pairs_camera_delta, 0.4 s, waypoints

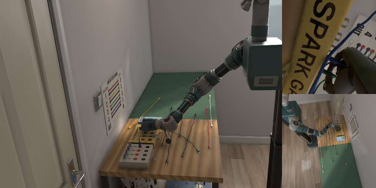R 28 198 1742, -19 -1 98, -97 18 -18, 0, tips 17 36 106, 19 55 109, 7 45 63, -10 43 56, -22 42 51. Base. Camera 851, -8 -94 -34

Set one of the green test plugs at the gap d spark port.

position x=+1 y=+4 z=+1 rotation rx=+0.1 ry=+0.0 rz=-0.1 thumb thumb_x=+3 thumb_y=+19 thumb_z=-12 index index_x=+4 index_y=-18 index_z=-13 middle middle_x=+0 middle_y=+0 middle_z=+0 ring ring_x=+0 ring_y=+0 ring_z=-1 little little_x=+1 little_y=-1 little_z=+1 | base forward=+0 left=+0 turn_left=+0.0
